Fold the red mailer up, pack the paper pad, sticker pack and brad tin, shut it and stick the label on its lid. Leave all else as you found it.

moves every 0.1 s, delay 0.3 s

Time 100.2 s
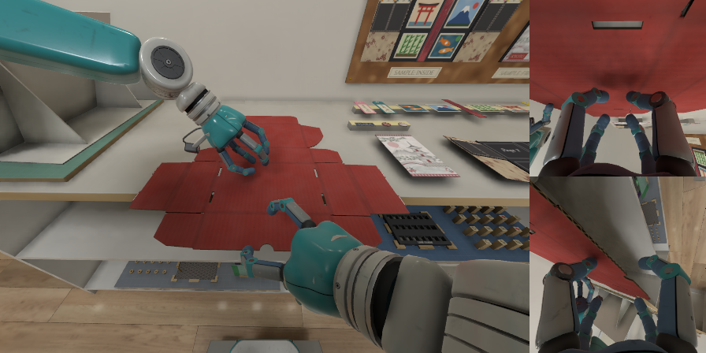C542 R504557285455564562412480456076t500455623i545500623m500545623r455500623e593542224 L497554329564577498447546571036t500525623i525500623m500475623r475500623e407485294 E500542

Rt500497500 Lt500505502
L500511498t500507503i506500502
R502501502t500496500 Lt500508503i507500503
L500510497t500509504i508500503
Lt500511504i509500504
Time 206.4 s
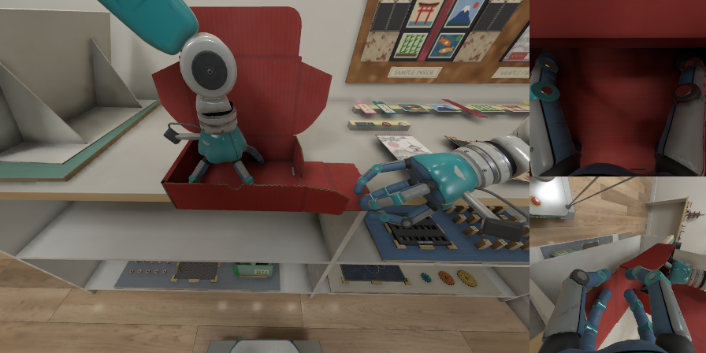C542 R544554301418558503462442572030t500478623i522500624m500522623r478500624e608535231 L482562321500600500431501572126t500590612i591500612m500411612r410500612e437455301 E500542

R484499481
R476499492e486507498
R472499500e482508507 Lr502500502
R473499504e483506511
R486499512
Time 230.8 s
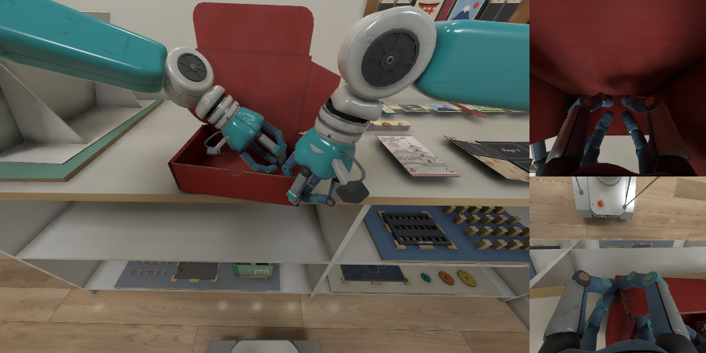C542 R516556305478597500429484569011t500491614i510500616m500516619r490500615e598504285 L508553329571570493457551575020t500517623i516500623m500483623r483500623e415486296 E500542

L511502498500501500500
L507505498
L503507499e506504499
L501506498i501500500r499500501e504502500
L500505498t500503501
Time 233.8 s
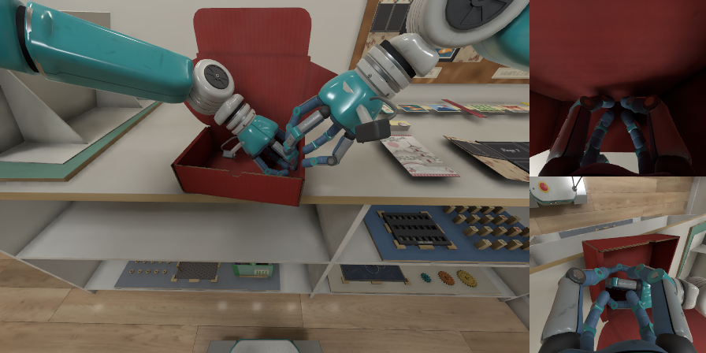C542 R514537317440579514458454578038t500474623i526500623m500526624r474500623e610506278 L514557330571569488463551578018t500515622i515500622m500483623r484500623e423491296 E500542

R500507503 Lt500517505r494500502
R500509500 Li516500505r494500503
R500510499 Li516500505
R500511499 Lm500495502
R500512498 Lt500516505i516500505r493500503
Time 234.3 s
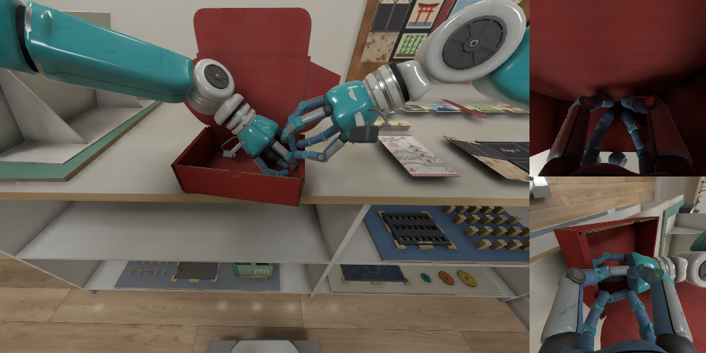C542 R514538323426564521475446580038t500474623i526500623m500526624r474500623e612512270 L514557330571569488463551578019t500516622i516500622m500484623r483500622e423491296 E500542

Rt500498501
Rr494500503 Lt500515505
Rt500496502r492500503 Li516500504
Rt500495502r491500504 Lr492500503
Rt500494502r490500504
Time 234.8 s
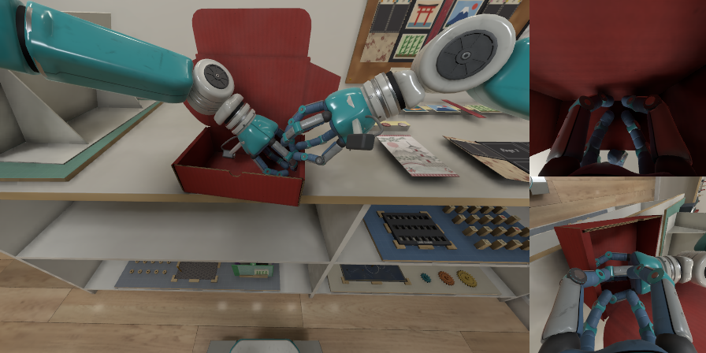C542 R514540324426564522476444580036t500477622i526500623m500526624r479500621e612513270 L514557330571569488463551578020t500517623i516500623m500483623r484500623e423491297 E500542

R500511498r489500504 L498502499t500514504i516500504
R500512498t500493502r488500504 L494497499
R500513498r487500504 L490496501
R500514497t500492502r486500504 L486497502t500508503i509500502m500501500
R501515497r485500504 L484498503500500500500t500503501i505500501m500503499r504500498
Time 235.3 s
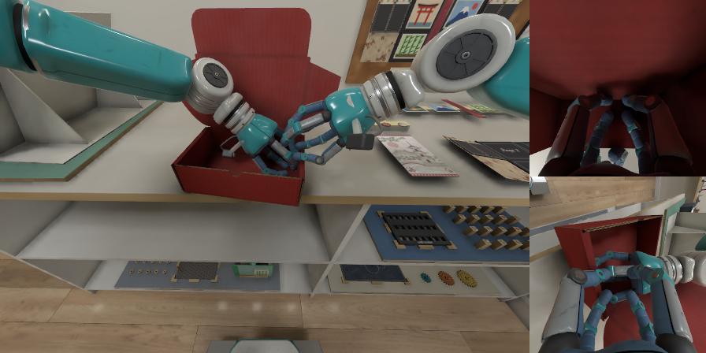C542 R514540324426564522476445580036t500477622i526500623m500526624r479500622e612513270 L513556330571570488463551578025t500520624i520500624m500481624r482500624e423491297 E500542

R501516497t500491502r484500504 L484498503t500500501i501500500r506500497
R501518497t500490503r483500505 L484497504t500497500i497500500
R501519497r482500505 L486496503t500493498i493500498m500502499r503500499
Rt500489503r481500505 L491497502t500491497i490500497
Rt500488503r480500504 L496499502t500493497i491500497
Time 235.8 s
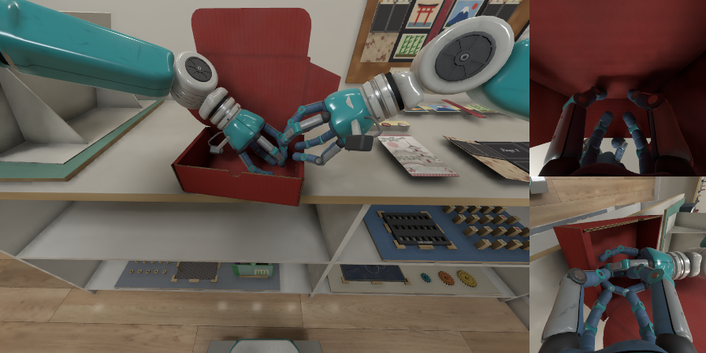C542 R514540324426563522476444579036t500477622i526500623m500526624r479500622e612514269 L506554330571570488463551578032t500527627i529500627m500482624r481500624e417489296 E500542

Rr479500504
Rt500487503r478500504
Rr477500504
Rt500486503r476500504 Li499500500
Rt500485503r475500504
Rr474500504 L501500503
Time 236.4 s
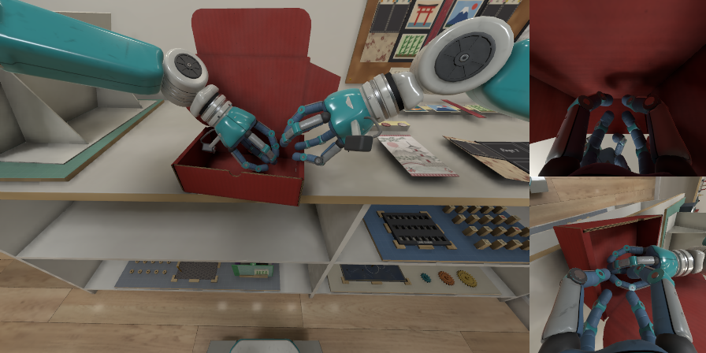C542 R514540324426563523476444579036t500477622i526500623m500526624r479500622e612514270 L503554331571570488463551578021t500517623i518500623m500483623r483500623e414489296 E500542

Rt500484503r473500504
Rr472500504
Rt500483504r471500504
Rr470500504
R501518497t500482504 Lt500505500i505500500m500495500r495500500
R501512498t500481503r468500503
R501505498
R501499498t500482503r468500503 Lt500506500i507500500m500493500r493500500
R502493499t500487502r471500502 L500499501500500501500t500504500i505500500m500495500r495500500
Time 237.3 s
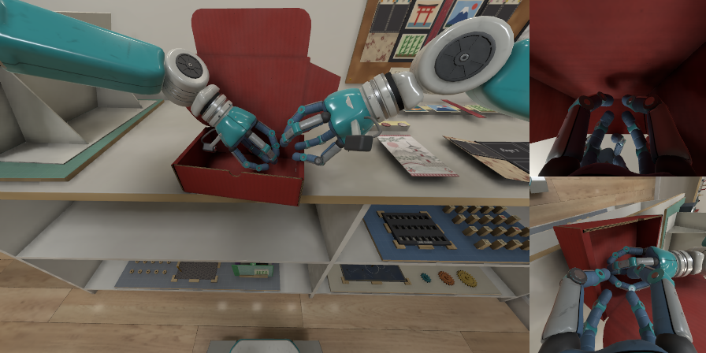C542 R514540324426563523476444579036t500477622i526500623m500526624r479500622e612514270 L503554332571570488463551578022t500518623i518500623m500483623r482500623e414489296 E500542

R501489500t500500499i497500499m500497499r492500501 L499498501500500503500t500509500i509500500m500490500r491500500
R505485498t500519495i486500495m500486495r520500494 L497498501501500504500t500504500i504500500m500496500r496500500e502488504
R517479492t500530489i474500486m500474486r541500483 L496497500501500505500t500510500i510500500m500490500r490500500e501486504
R530476487t500533484i467500477m500467477r547500472 L498496500501500505500t500504500i504500500m500496500r496500500
R538480486500503498500t500496503i513500505m500513505r494500503 L499497500501500505500t500510500i511500500m500489500r489500500
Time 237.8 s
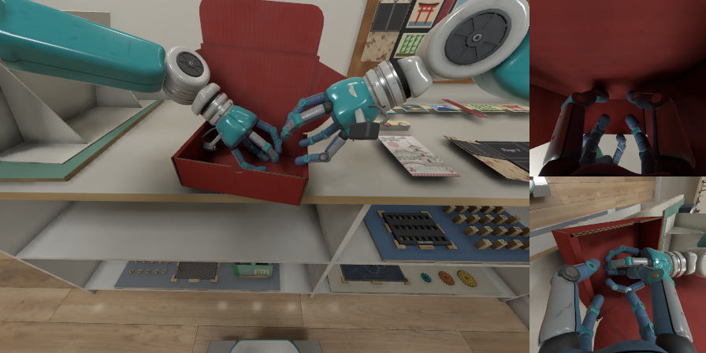C542 R514536323427565521475446580052t500460625i525500623m500526623r459500626e612512271 L503553332570571488462550578040t500527623i527500623m500474623r473500623e415488296 E500542

R541485489501507495500r481500509 L498497500501500505500t500503500i504500500m500496500r496500500
R542491490502510491500t500485507 L497497500501500505500t500510500i511500500m500489500r489500500
R544496492503513488500r491500503 L497497500501500506500t500503500i504500500m500496500r496500500
R544498493503515488500 L498497501501500506500t500509500i509500500m500491500r491500500
R544499493503515488500m500501500 L499497502501499505500
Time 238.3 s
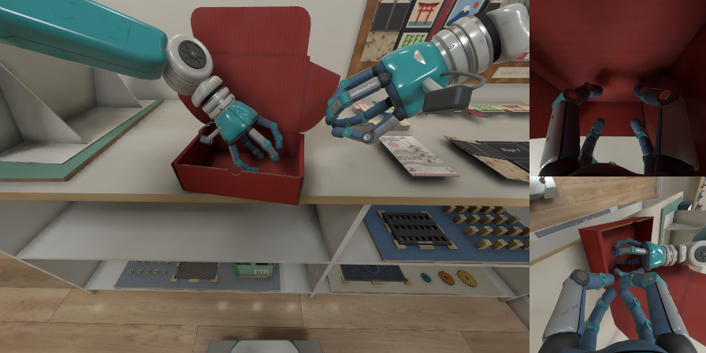C542 R530527318430567525478446581024t500480621i517500620m500517621r483500620e625504264 L502553332563577489458545579062t500538623i537500623m500463623r463500623e416482298 E500542

R544498493503515488500 L499498508501497502500
R544498493504515489500 L499498514501495500500m500497500r497500500
R544499494504515489500 L499499518500494500500
R540499494504513490500 L500499518500493500500
R524499496502508494500 L500499518500493500500
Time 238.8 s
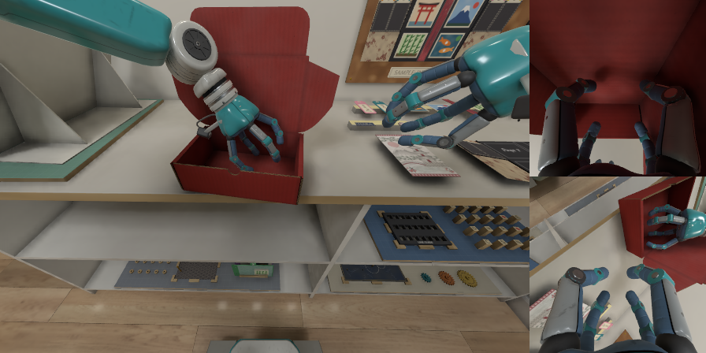C542 R554526315455578544488446583038t500474623i526500623m500526623r474500623e638494252 L501552334556582491453541578081t500547624i547500624m500453623r453500623e418478299 E500542

R508499498 L498496515500494500500
L496483503e493484501
L493469492e483471502
L488463488
L484463490
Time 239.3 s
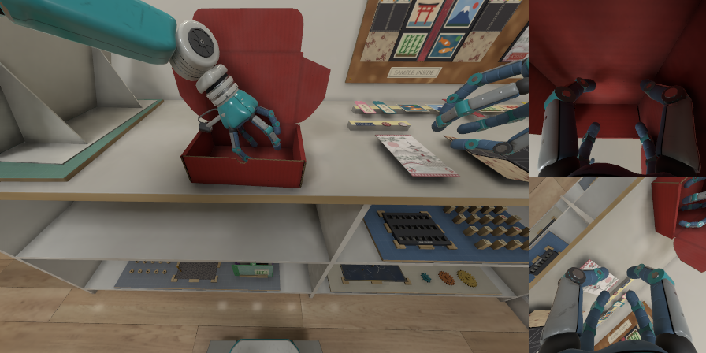C542 R570526313475580554495443582038t500474623i526500623m500526623r474500623e644488243 L500552344557582498444541572083t500548624i547500624m500452623r452500623e421479299 E500542

L482463493
L484467493
L491480495500500500500
L497492498e499492500
Le501496500
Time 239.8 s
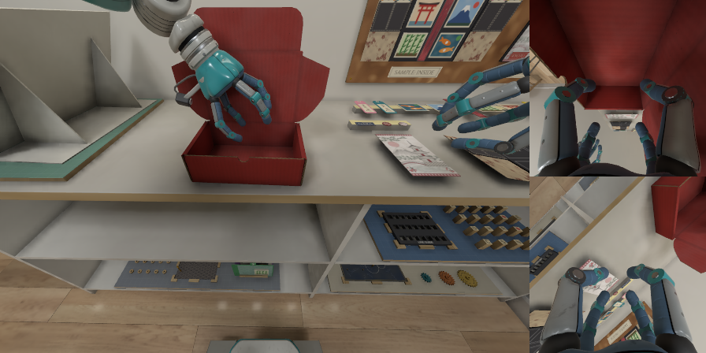C542 R570526313474580554495443582038t500474623i526500623m500526623r474500623e644488243 L493534340557582499444540572083t500548624i547500624m500452623r452500623e410464298 E500542

hold
hold
hold
hold
L500499498
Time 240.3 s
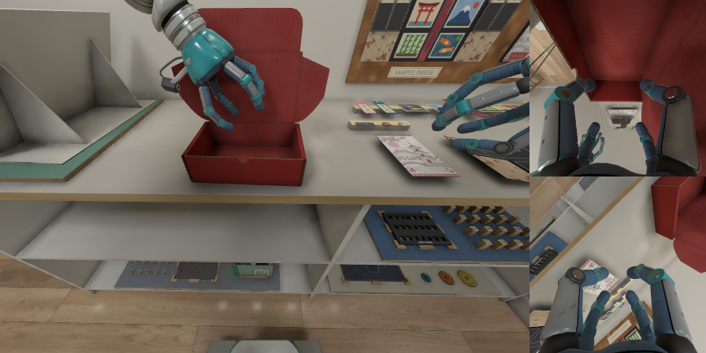C542 R570526313474580554495443582038t500474623i526500623m500526623r474500623e644488243 L491529339557582499444540572083t500548624i547500624m500452623r452500623e407461298 E500542

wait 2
L500498499
R500496500 L501495499e495512498
R500489500e498496499 L502488498e492527495
R500480499e497491498 L500481499e493531493
R500476499e498487498 L499476500e498525492
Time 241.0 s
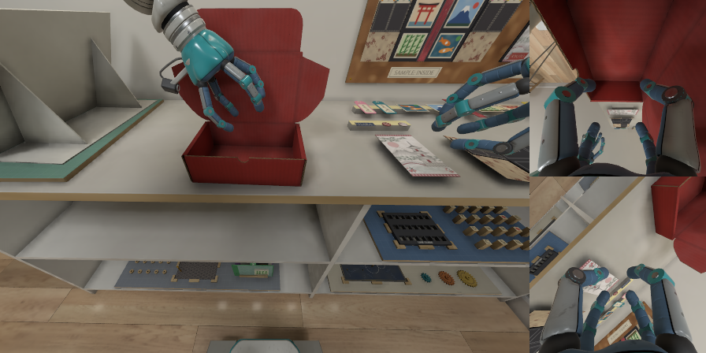C542 R570526313474580554495443582038t500474623i526500623m500526623r474500623e644488243 L491529338557582498444541572083t500548624i547500624m500452623r452500623e407461298 E500542

R500477499e498486499 L500477499e502519492
R500480499e497487498 L501479499e505513492
R500487499e497493498 L501487499e507514493
Re498500499 L500495499e506514495
Le503509498
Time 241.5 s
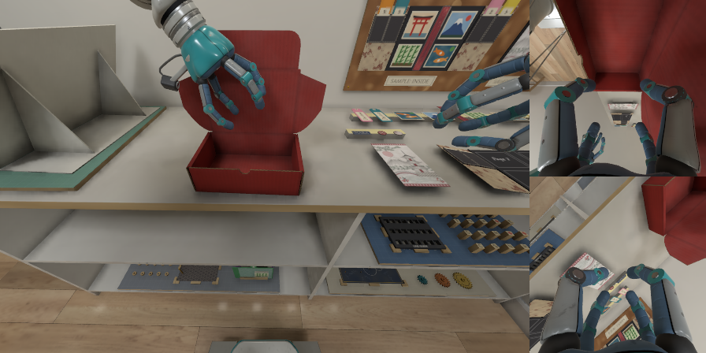C542 R570525314474580554495443582038t500474623i526500623m500526623r474500623e643491243 L491528338557582499444540572083t500548624i547500624m500452623r452500623e404481294 E500542

hold
hold
hold
B500500499
B500500495
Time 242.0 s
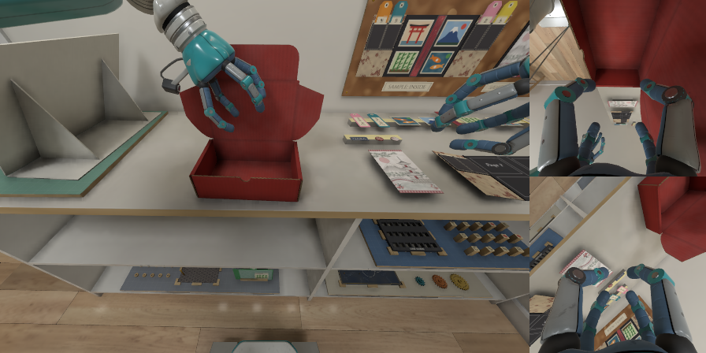C542 R570526313474580554495443582038t500474623i526500623m500526623r474500623e642493242 L491529338557582499443540572083t500548624i547500624m500452623r452500623e406490292 E500542

B499500489
B498500482
B498499475
L501498498 B497499470
R501499499 L501499500 B496498464
B496497459
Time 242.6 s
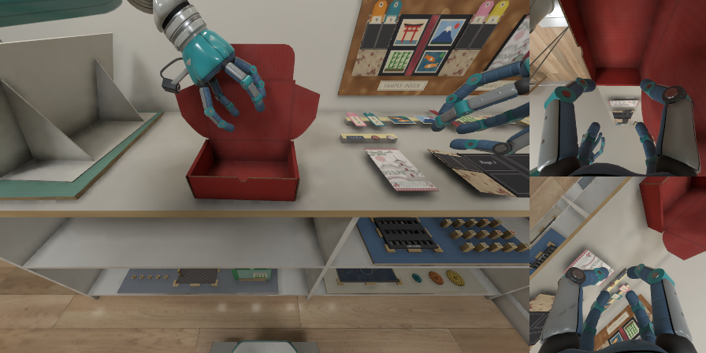C542 R570526313474580554495443582038t500474623i526500623m500526623r474500623e642493242 L491529338557582499443540572083t500548624i547500624m500452623r452500623e406490292 E500542

B496496453
L501499500 B495494447
B495493441
B494491435
B494490431
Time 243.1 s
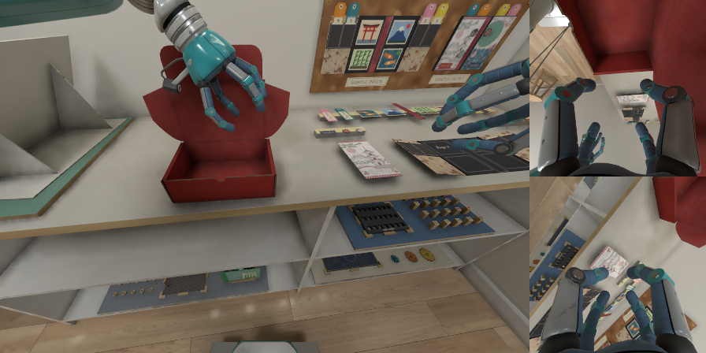C542 R571526313474580554495443582038t500474623i526500623m500526623r474500623e642493242 L491529338557582499444540572083t500548624i547500624m500452623r452500623e407490292 E500542

B494488424
R501499499 L501498500 B494486418
B494484414
B495483409
R500499500 B495480404
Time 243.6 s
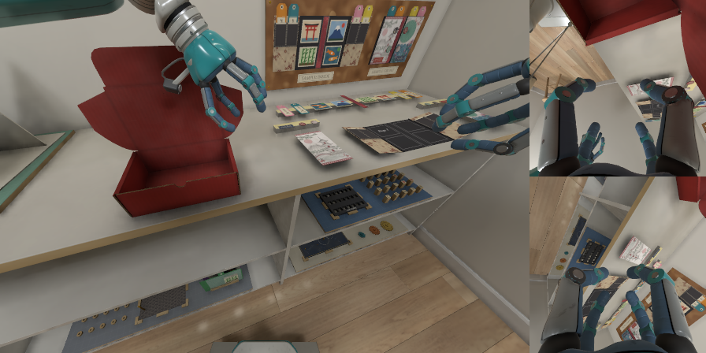C542 R571526313474580554495443582038t500474623i526500623m500526623r474500623e642493242 L492529338557582499444540572083t500548624i547500624m500452623r452500623e407490292 E500542

L501500500500501500500 B496478404
B496476403
B496474404
L500499500 B495472407
R500499500 B494469406
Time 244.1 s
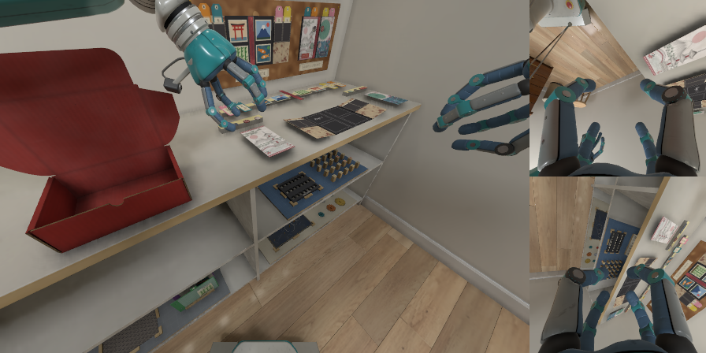C542 R571526313474580554495443582038t500474623i526500623m500526623r474500623e642493242 L492529338557582498444540572083t500548624i547500624m500452623r452500623e407490292 E500542

B494467404
L501498500 B494465403
R501499500 B494462407
B494459414
B494457417
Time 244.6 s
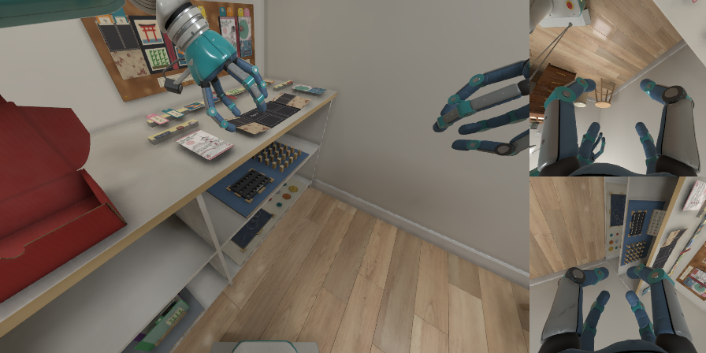C542 R571526313474580554495443582038t500474623i526500623m500526623r474500623e643493242 L492529338557582498444540572083t500548624i547500624m500452623r452500623e407490292 E500542

B494454421
B494452428
B493449433
B493446438
B492444436
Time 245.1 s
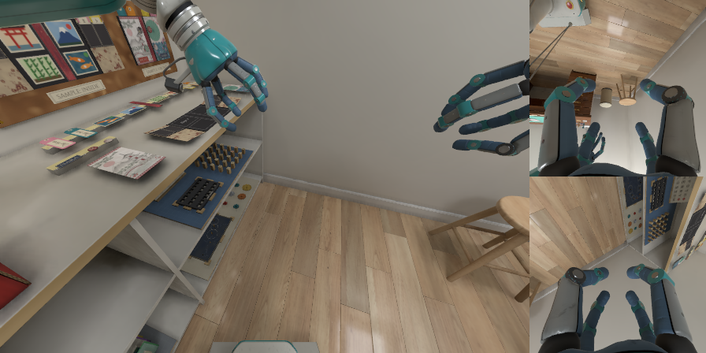C542 R571526313474580554495443582038t500474623i526500623m500526623r474500623e642493241 L492529338557582498444540572083t500548624i547500624m500452623r452500623e407490293 E500542

B492443434
L500499500 B493440444
B494438452
B495435469
R499499502 L498500500500499500500 B494433479
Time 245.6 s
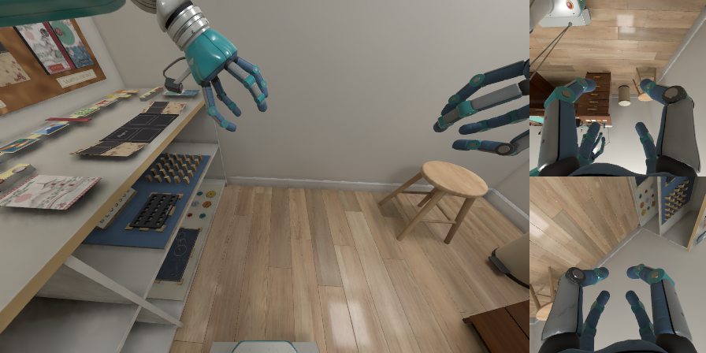C542 R571526313474580554495443582038t500474623i526500623m500526623r474500623e642493241 L492529338557582498444540572083t500548624i547500624m500452623r452500623e407490293 E500542

B493433465
L501496496 B494434446
R502499497 B497433446
L501500502 B500433453
B503432467
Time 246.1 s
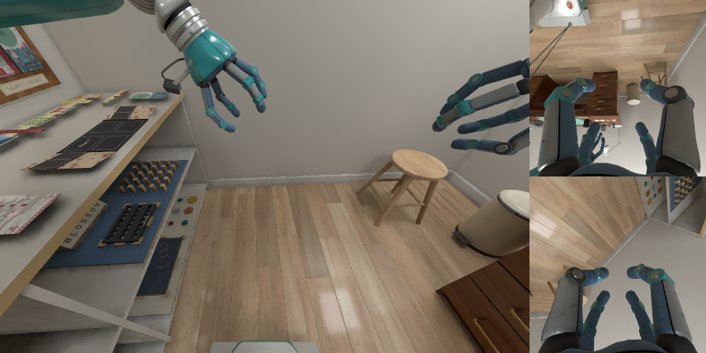C542 R571526313474580554495443582038t500474623i526500623m500526623r474500623e643493241 L492529338557582499444541572083t500548624i547500624m500452623r452500623e407490292 E500542

L500499499
R499498502 B505428521
L497499499 B499428522
R498498498 B487431493
B480434473
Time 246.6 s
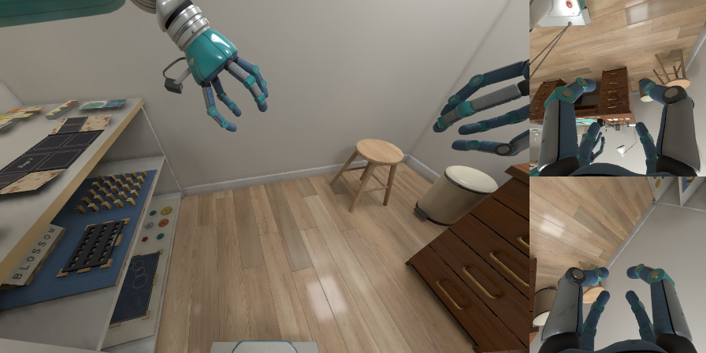C542 R571526313474580554495443582038t500474623i526500623m500526623r474500623e642493241 L492529338557582499444540572083t500548624i547500624m500452623r452500623e407490292 E500542

L503496497 B475435473
B468435473
B462436473
B456437474
R501498497 B451439474
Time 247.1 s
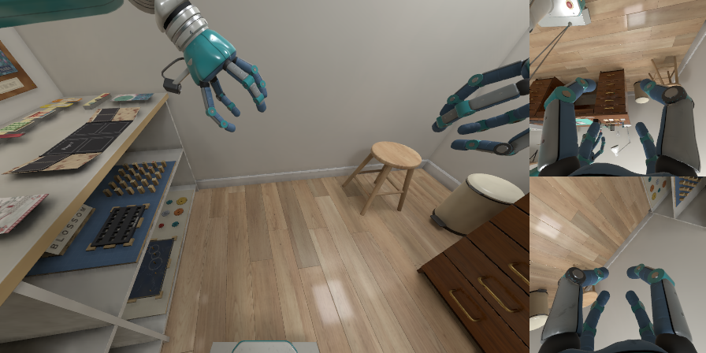C542 R571526313474580554495443582038t500474623i526500623m500526623r474500623e642493242 L492529338557582499444540572083t500548624i547500624m500452623r452500623e407490292 E500542

B445440474
B441441474
B437442474
B435444474
B432445474
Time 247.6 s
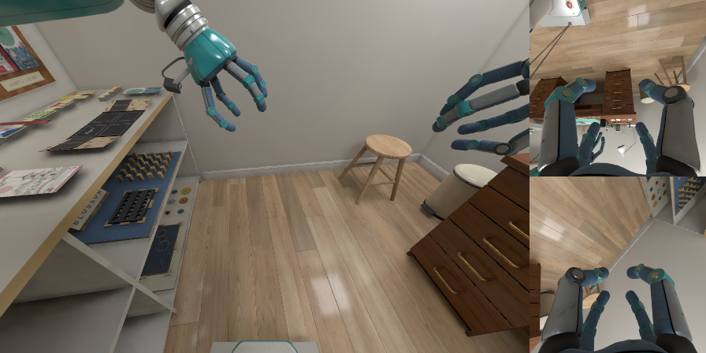C542 R571526313474580554495443582038t500474623i526500623m500526623r474500623e642493241 L492529338557582499444541572083t500548624i547500624m500452623r452500623e407490292 E500542

B432447474
B431448474
B431449474
B432451474
B435452474
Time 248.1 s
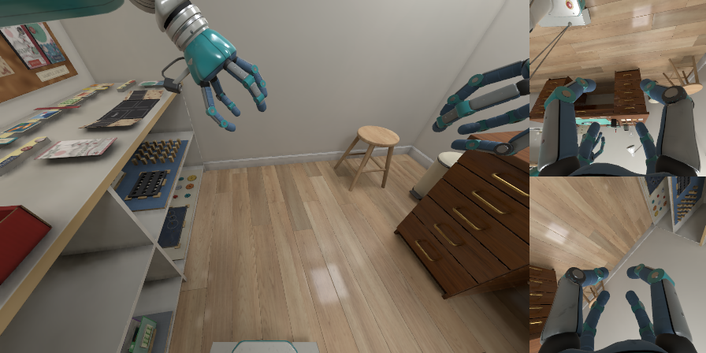C542 R571526313474580554495443582038t500474623i526500623m500526623r474500623e642493242 L492529338557582499444540572083t500548624i547500624m500452623r452500623e407490292 E500542

B437453474
B441455474
B446456474
B450457474
B456457474
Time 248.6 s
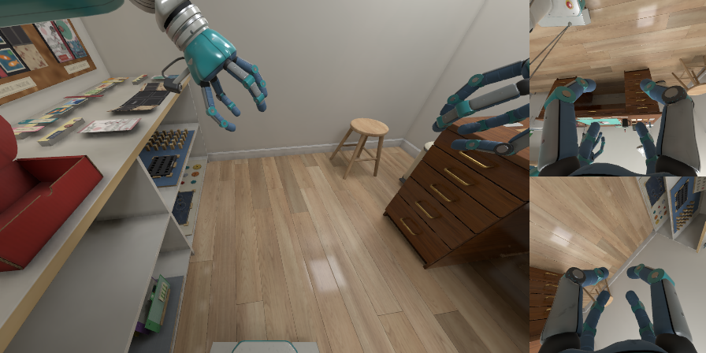C542 R571526313474580554495443582038t500474623i526500623m500526623r474500623e642493241 L492529338557582499444540572083t500548624i547500624m500452623r452500623e407490292 E500542

B462458474
B468459474
B475459474
B483459474
R499499501 L499500501 B491460474
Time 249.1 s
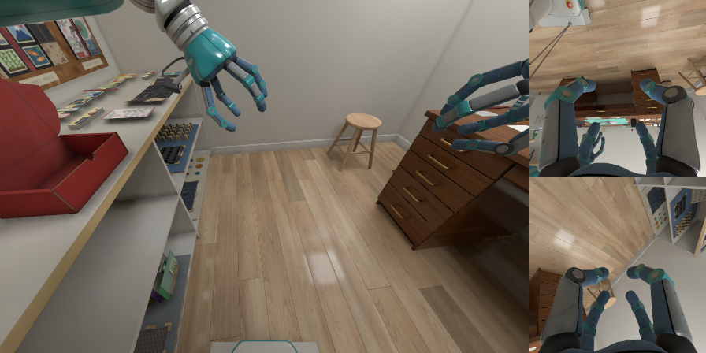C542 R571526313474580554495443582038t500474623i526500623m500526623r474500623e642493242 L492529338557582499444540572083t500548624i547500624m500452623r452500623e407490293 E500542

B498460476
B503460484
B505459510
L499499500 B505458544
R497498500 B504459560
